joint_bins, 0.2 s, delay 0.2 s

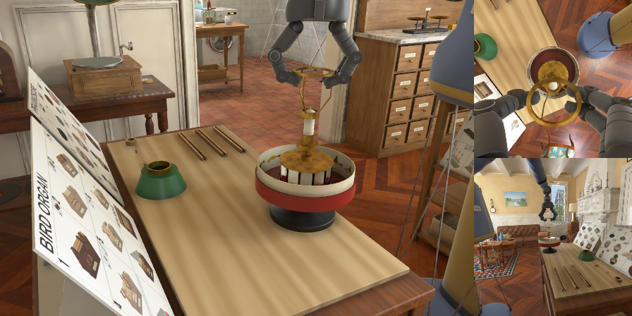R joints 122 13 -113 106 -67 26 27, 687 70 302, 0 1 -100, -91 41 0, 41, tips 0 -33 158, 15 31 160, -15 31 160. Torso joints 737. Camera 1069 731 493, -30 -86 -42, -94 33 0

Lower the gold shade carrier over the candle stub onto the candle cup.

127 127 125 129 131 125 129 69 128 128 128 128 128 128 128 128 128 128
